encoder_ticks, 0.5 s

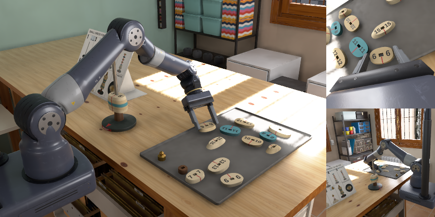R joints -3 66 54 -41 77 120, 626 -115 37, -14 -65 -75, -98 20 1, 72. Torso joints 589. Base. Camera -228 -888 647, 58 69 -43, 76 -65 -3
2016,2801,2659,1580,2925,3414,72,589,0,0,2048

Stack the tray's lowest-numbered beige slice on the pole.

1993,2611,2817,1600,2847,3282,69,589,0,0,2048
